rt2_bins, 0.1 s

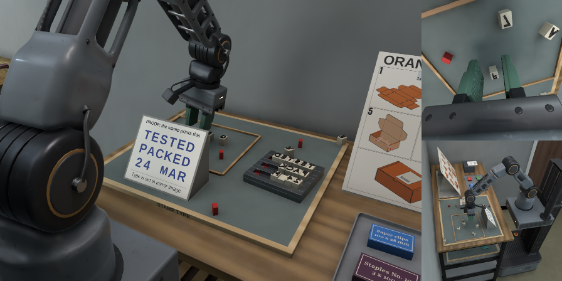R 530 86 84, -3 15 -99, 5 99 15, 29. Base. Camera -141 -353 469, 75 45 -47, 52 -86 0

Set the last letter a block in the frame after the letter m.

0 129 143 128 122 127 157 176 128 128 128
